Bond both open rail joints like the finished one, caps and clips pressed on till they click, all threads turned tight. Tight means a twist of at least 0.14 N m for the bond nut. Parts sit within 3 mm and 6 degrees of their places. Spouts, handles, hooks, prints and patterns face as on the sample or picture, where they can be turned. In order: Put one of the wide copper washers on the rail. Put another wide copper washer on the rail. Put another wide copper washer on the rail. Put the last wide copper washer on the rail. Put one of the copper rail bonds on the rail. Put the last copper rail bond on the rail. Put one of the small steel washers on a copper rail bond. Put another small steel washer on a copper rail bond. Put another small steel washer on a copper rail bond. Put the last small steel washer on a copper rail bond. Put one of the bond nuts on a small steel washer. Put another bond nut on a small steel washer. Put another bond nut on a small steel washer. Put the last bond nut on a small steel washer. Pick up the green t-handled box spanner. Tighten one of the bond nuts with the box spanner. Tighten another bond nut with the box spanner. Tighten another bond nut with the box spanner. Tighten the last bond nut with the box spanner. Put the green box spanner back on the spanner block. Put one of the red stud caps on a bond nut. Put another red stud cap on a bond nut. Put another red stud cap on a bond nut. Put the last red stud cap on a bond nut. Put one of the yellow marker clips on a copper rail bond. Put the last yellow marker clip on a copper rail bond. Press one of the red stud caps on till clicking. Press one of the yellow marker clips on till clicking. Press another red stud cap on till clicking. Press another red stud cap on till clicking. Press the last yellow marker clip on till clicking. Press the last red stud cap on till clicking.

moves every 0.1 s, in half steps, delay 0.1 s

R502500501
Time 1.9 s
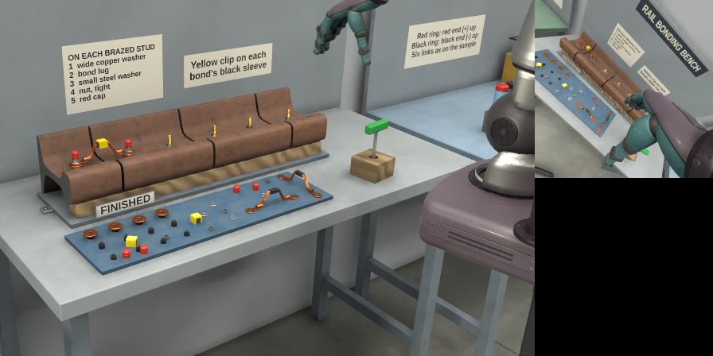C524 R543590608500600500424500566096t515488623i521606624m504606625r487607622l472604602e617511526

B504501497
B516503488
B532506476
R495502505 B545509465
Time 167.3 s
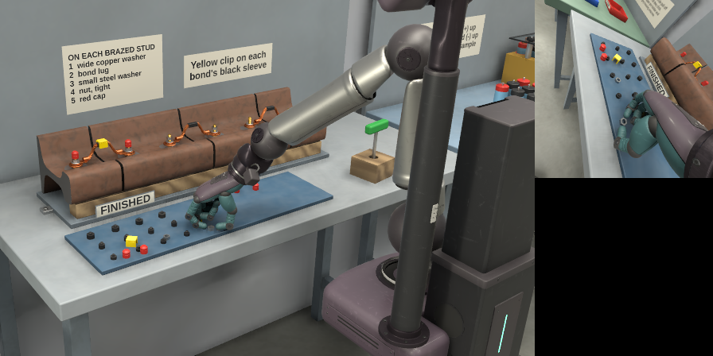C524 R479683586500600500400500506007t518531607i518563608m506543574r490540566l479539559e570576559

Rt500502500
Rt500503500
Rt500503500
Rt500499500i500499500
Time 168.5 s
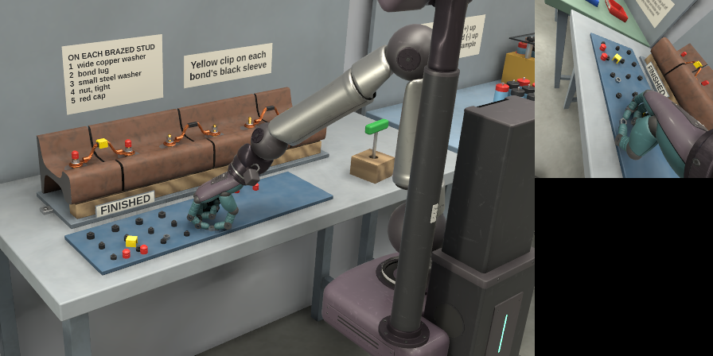C524 R479683586500600500400500506002t518534605i519558607m506543569r491540561l479540555e570576559

Rl501499499
hold
Rl501499500
hold
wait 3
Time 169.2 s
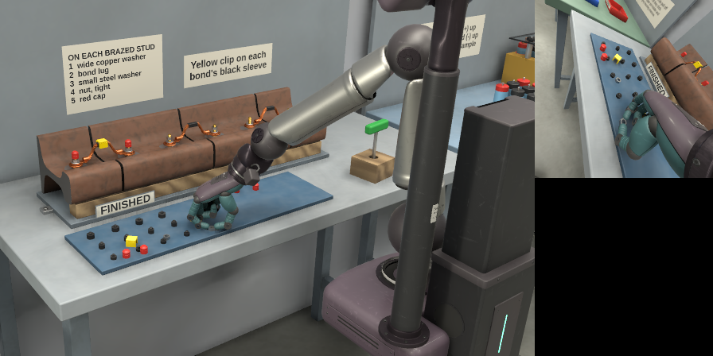C524 R479683586500600500400500506002t518534606i518558607m506543566r491540559l479539554e570576559

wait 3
R502490501
R501478502
R503454513500502500500
R508436531500506500500
R514424562500508500500
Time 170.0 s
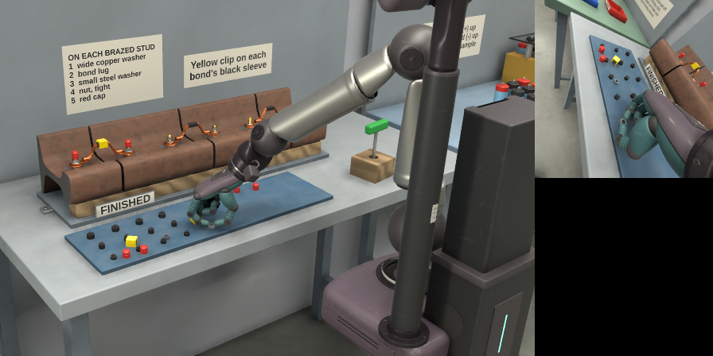C524 R479680586500600500400500506002t518534606i518558607m506543566r491540559l479539554e571576559

R518422590500510500500
R521428612500512500500
R524436623500512500500
R525444627500512500500
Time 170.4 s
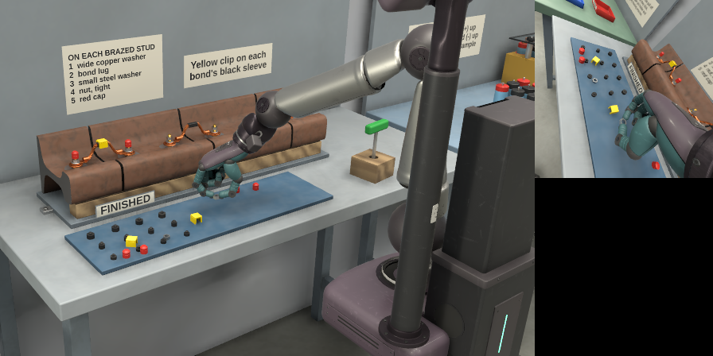C524 R481668599500600500401500512002t518534606i518558607m506543566r491540559l479539554e576575558

R525450632500512500500e461504514
R525454632500512500500
R525458632500510500500
R527462634500510500500
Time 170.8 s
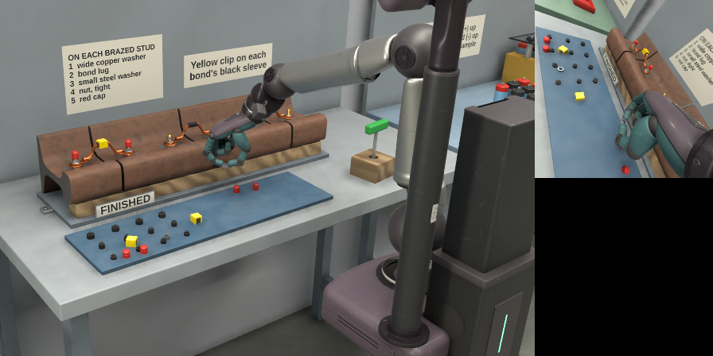C524 R485659620500600499402500519002t518534606i518558607m506543566r491540559l479539554e571576560

R526466636500512500500
R526468636502512501500
R526470636502512501500
R528474637502512501500
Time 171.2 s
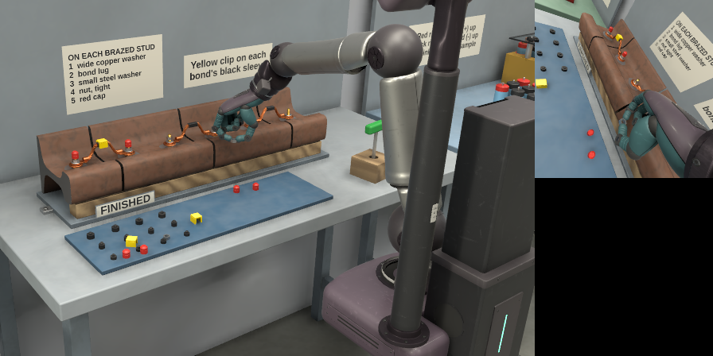C524 R489653643500600499403500525002t518534606i518558607m506543566r491540559l479539554e561578567

R528476637500512500500
R528482637500512500500
R527486634500512500500
R526496630502512501500e460554593
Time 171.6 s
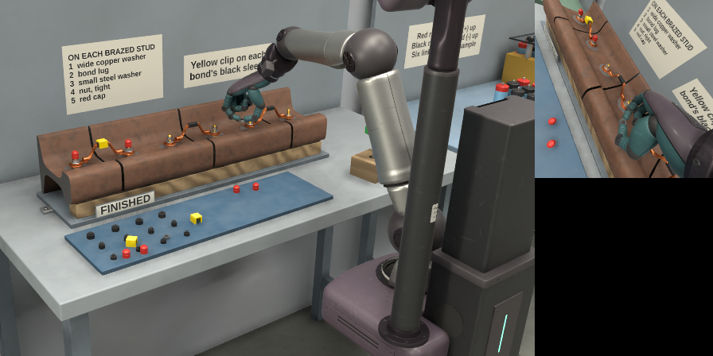C524 R493649666500600499405500531002t518534606i518558607m506543566r491540559l479539554e552584580

R523506619502510501500
R517522588502508501500
R512532553
R506528522
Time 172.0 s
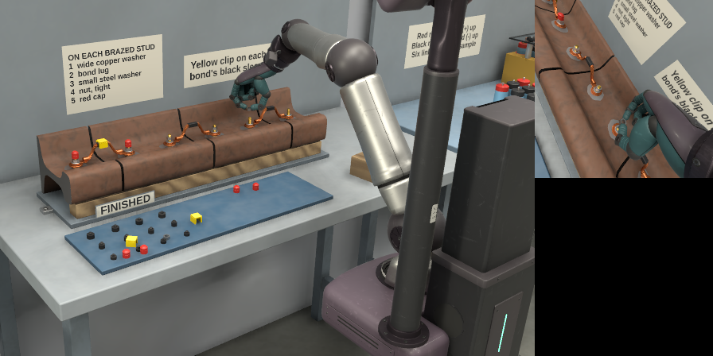C524 R497650686500600500407501537002t518534606i518558607m506543566r491540559l479539554e547592595

hold
hold
hold
hold
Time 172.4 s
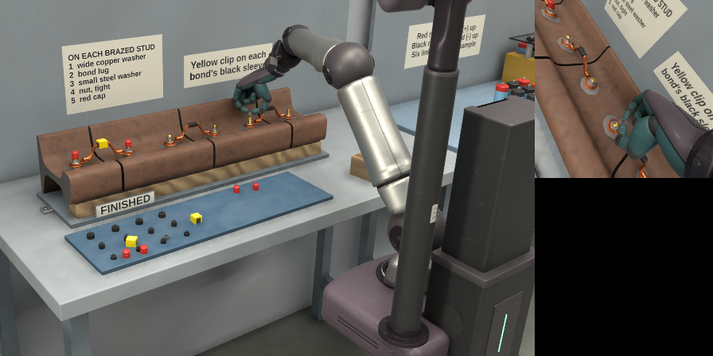C524 R498654689500600500407500538002t518534606i518558607m506543566r491540559l479539554e546594597

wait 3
R502506499
R505514497500502500500
R503520497
R503522497
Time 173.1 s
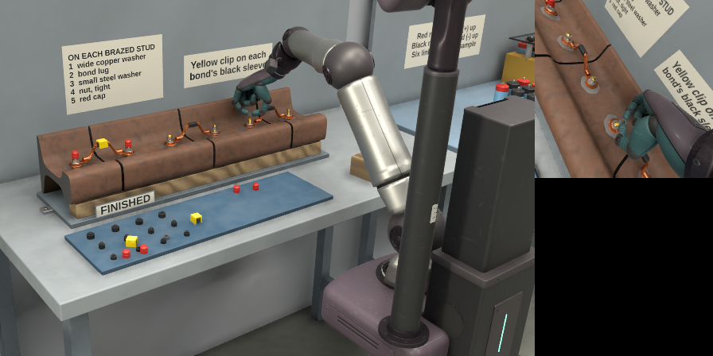C524 R498655689500600500408500538002t518534606i518558607m506543566r491540559l479539554e546594597

R502518499
R502516499
hold
R502504499
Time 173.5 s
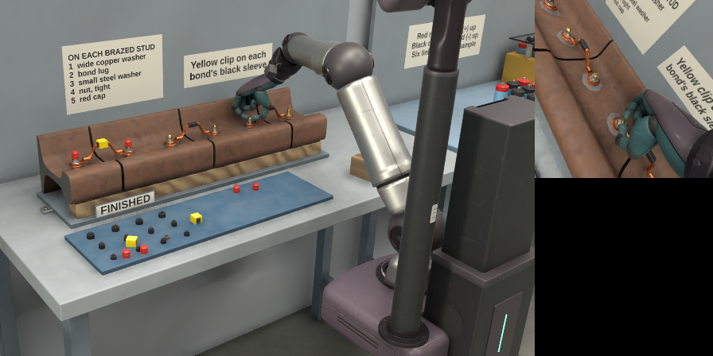C524 R498658689500600500408500539002t518534605i518558608m506543566r491540559l479539554e546594597

Rl500499501
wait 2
Rt500501500i500498499
Rt500500501i500499500l500501499
Rt500498500i500502500
Rt500495500i499504500
Rt500492501i499508500m500500502r500500502l500500502
Rt499494501i499508500m500500505r500500503l500500503
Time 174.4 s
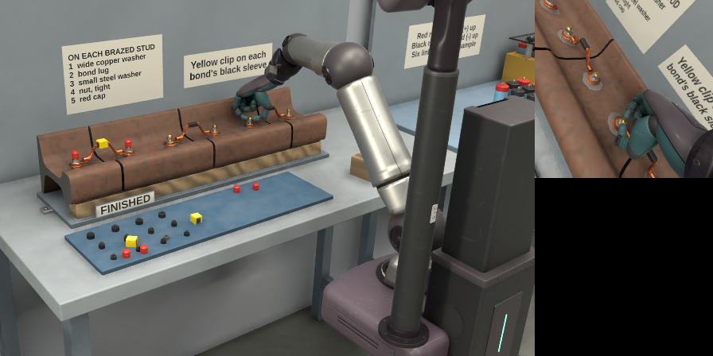C524 R498659689500600500408500539005t518532605i518561608m506543566r491540559l479539553e546594597

Ri499504500m500500506r500500504l500500503
Rt499500500i500501500m500500505r499500504l500500503
Rm500500503r499501503l500500503
Rm500500502r500500502
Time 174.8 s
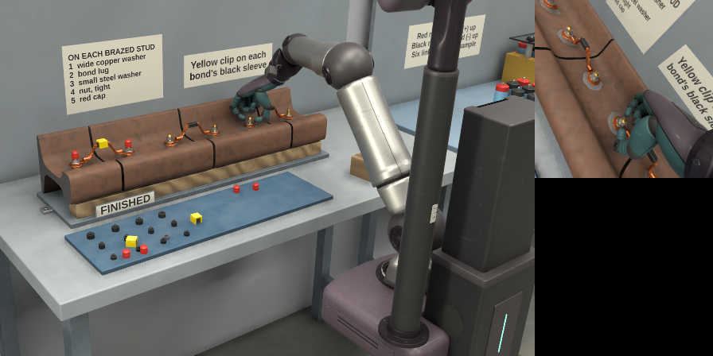C524 R498659689500600500408500539014t517526606i517567608m506543572r491540563l478539557e546594597

Rr500500502
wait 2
R501478498
R500458494500502500500
R493438473500506500500
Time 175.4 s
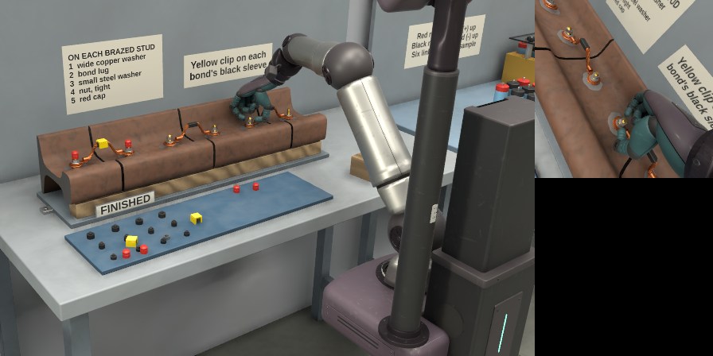C524 R498658689500600500408500539013t517527606i517567608m506543574r490540566l478539559e546594597

R482434445500510500500
R470446413500514500500
R463462388500516500500e512452397
R458484374500516500500e520454391
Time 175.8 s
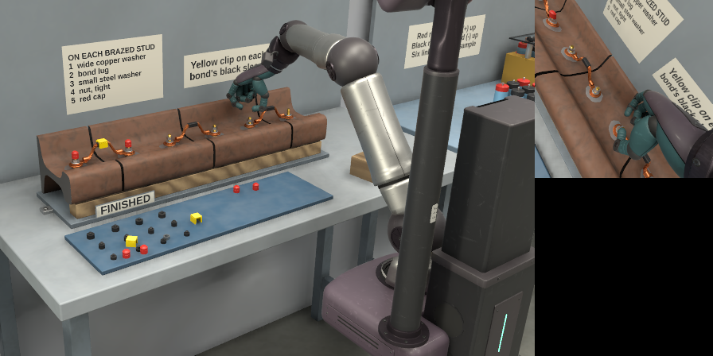C524 R495648682500600500410500543013t517527606i517567608m506543574r490540566l478539559e547589589

R458496370500516500500e528458394
R458506370500516500500e535464404
R458512368500516500500e541470412
R458516368500516500500
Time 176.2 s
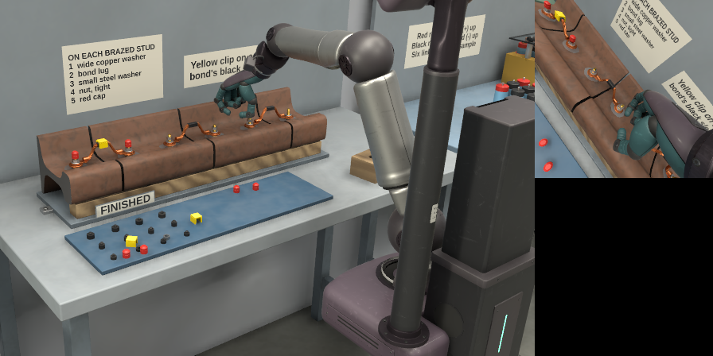C524 R488647661500600500414500551013t517527606i517567608m506543574r490540566l478539559e552582571

R458520370500514500500
R457522372500514500500
R455524371500516500500
R457526372500516500500
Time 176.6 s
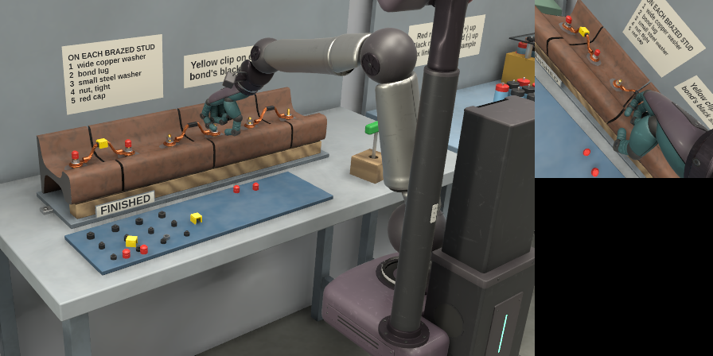C524 R480650639500600500419500559013t517527606i517567608m506543574r490540566l478539559e559578559

R458528370500516500500
R457530372499516502500
R457532372499516502500
R459534372498516499500e491506450
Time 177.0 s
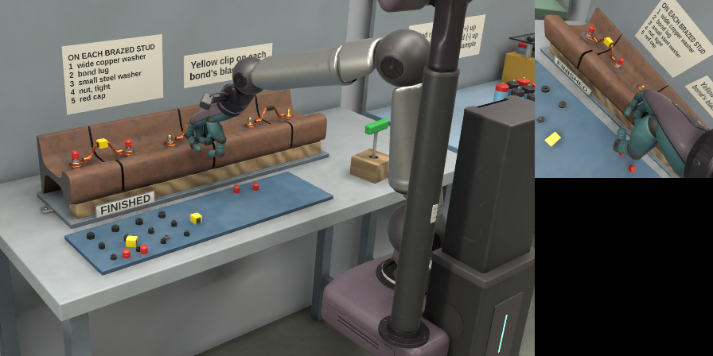C524 R472655618500600500425500566013t517527606i517567608m506543574r490540566l478539559e564577552

R459534372498516499500
R459536372500516500500
R458538374500516500500
R459540378500516500500
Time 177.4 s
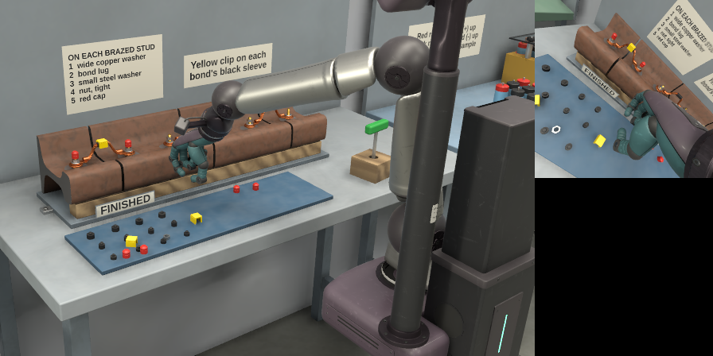C524 R465661596500600500431500573013t517527606i517567608m506543574r490540566l478539559e562578544

R463542388500516500500
R472542413499512502500
R484540446499508502500
R493526473
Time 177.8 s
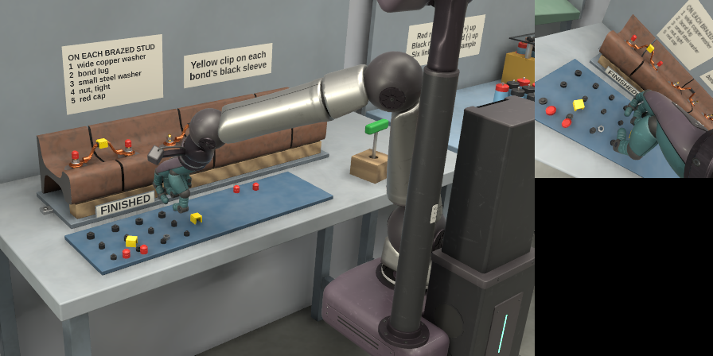C524 R458668577500600500438500578013t517527606i517567608m506543574r490540566l478539559e556582532

hold
hold
R502500501
hold
hold
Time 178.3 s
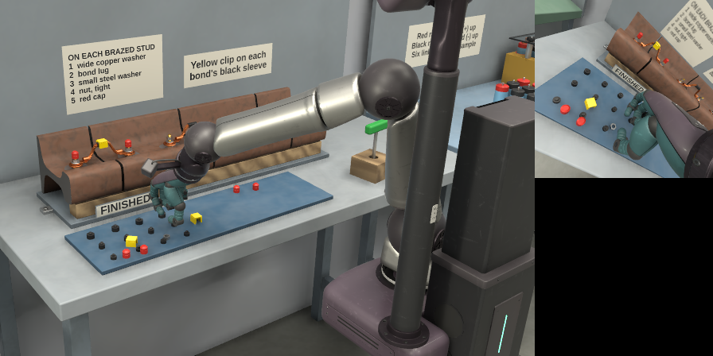C524 R457672574500600500439500579013t517527606i517567608m506543574r490540566l478539559e554584529

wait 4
R502516501500498500500t500502499i500498499
R504532499500494500500t500504499i500496498m500500498r500500497l501501498
R504548499501492498500t500501500i500498500m500501500r500501500l501500500
R504552499t500502499i500497499m500500499r500500499l501500499
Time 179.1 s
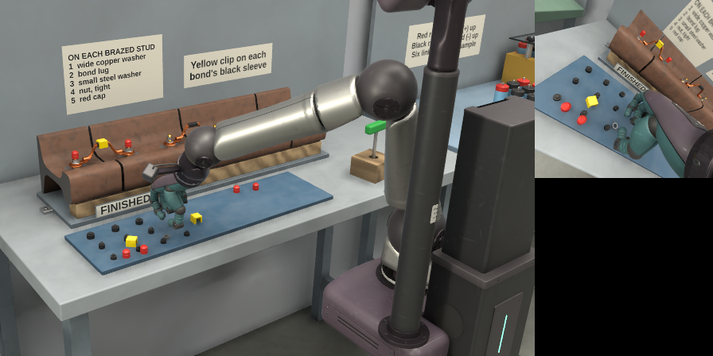C524 R457675574500600500438500578010t517529606i518565607m506543573r490540565l479539558e553584529

R502546501t500498501i500501501m500500502r500500502l500500502
R502536501t500501500i500498500m500500501r500499500l500500501
R502522501t500499501i500501501r500500501
hold
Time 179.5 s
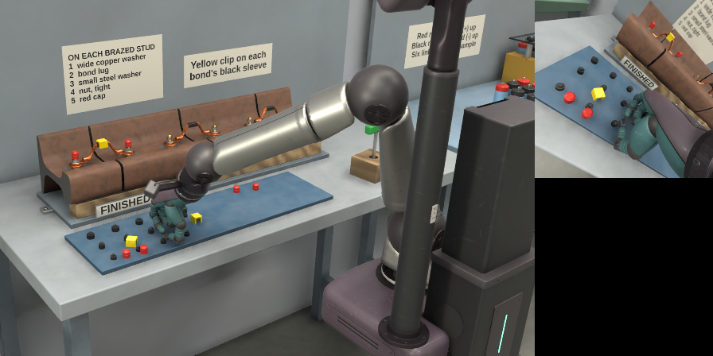C524 R458682574501600500436500577009t517529606i518564607m506543574r490540566l479539559e550586528

hold
hold
Rt500505500i500496500
hold
Ri500495500
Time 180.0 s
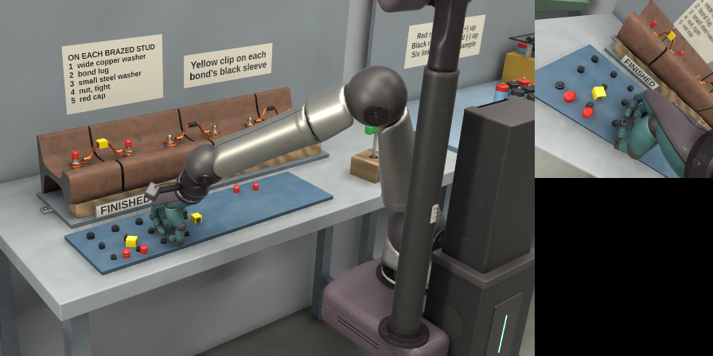C524 R458683574500600500436500577007t517531606i518563607m506543574r490540566l479539559e549587528

Ri500496501
Rt500501500i500496500
Rt500498500i500499500
Rt501500499i501497499m500500499r500500499l500500499
Rt501502498i501496498m500500497r500500497l500500497
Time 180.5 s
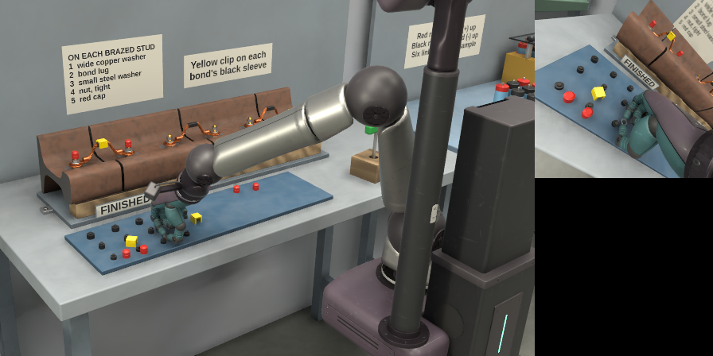C524 R457683574500600500436500577003t517533606i518560608m506543574r490540566l479539559e549587528

Rt501503498l501500497
Rt500503499m500500497r500500497
Ri500497499m500500497r500500497l501501498
Rm500500497l500500498
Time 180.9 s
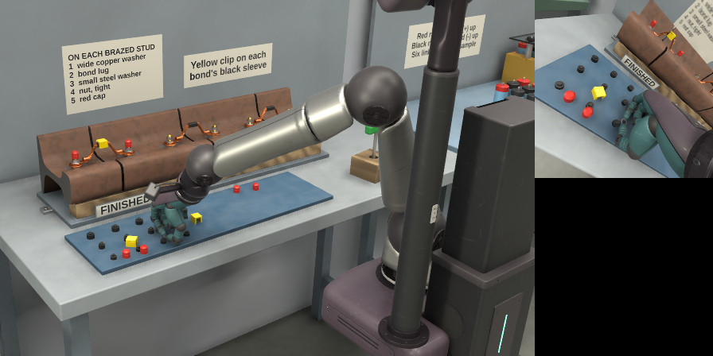C524 R458683574500600500436500577002t518534605i519559607m506543571r490540563l479539557e549587528

Rm500500497r500500497l500500498
Ri501496499m500500497l500500498
Rt500503499r500501498l501499499
hold
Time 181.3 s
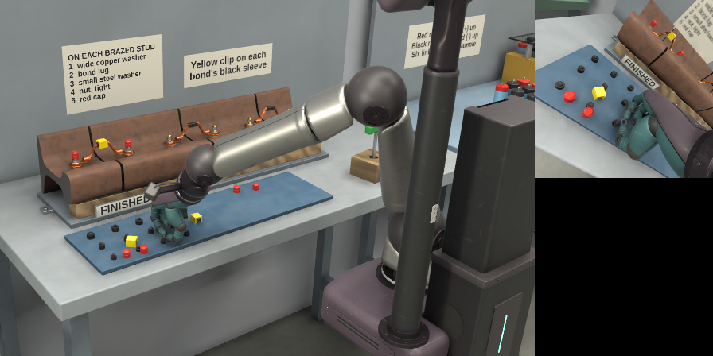C524 R458683574500600500436500577002t518534606i518559607m506544567r490540560l479540554e549587528

hold
hold
hold
Rl501500501
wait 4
R502490501
R503478503
R510456515500502500500
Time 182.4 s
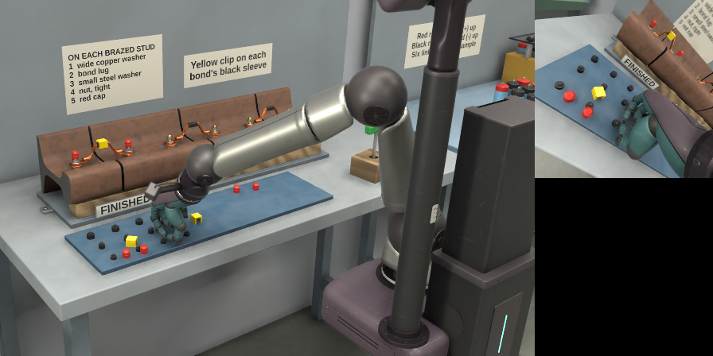C524 R458683574501600500436500577002t518534606i519558608m506543566r491541559l480539554e549587528

R517440534500506500500
R531430561499510502500
R543432585500512500500
R554438604500514500500
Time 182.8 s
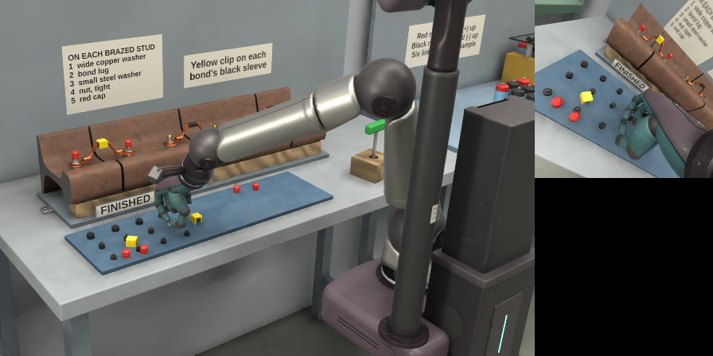C524 R460675579500600500438500579002t518534606i519558608m506543566r491541559l480539554e554583531

R557446614500514500500
R559452616500514500500
R561456617500514500500
R561458617500514500500e517490534
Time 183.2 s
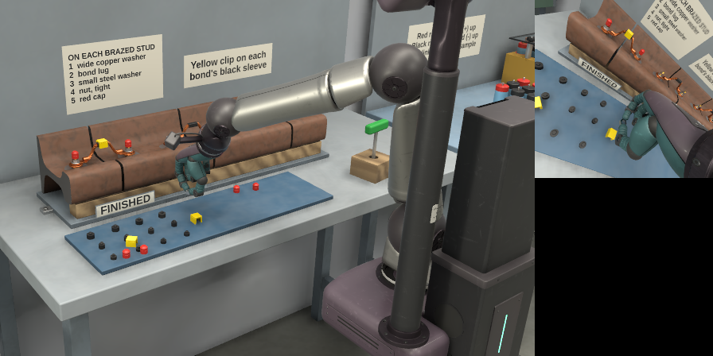C524 R469665597500600500445500583002t518534606i519558608m506543566r491541559l480539554e560579540

R562460619500514500500
R562464619500514500500
R562466621500514500500
R562470621500514500500
